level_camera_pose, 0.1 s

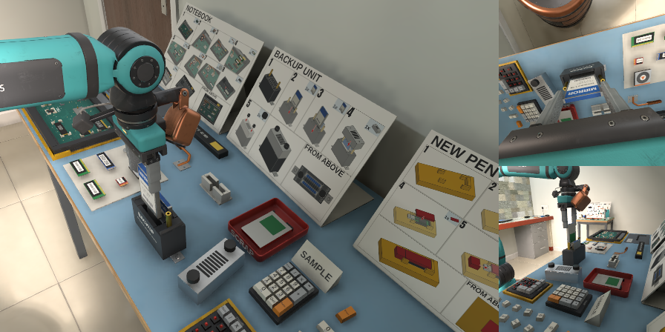R -162 466 533, 0 100 0, -62 0 78, 69. Camera 651, 5 63 78, 100 -8 0
R459616383500600500438500578069

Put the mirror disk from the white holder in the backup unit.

R459617383500600500438500578059
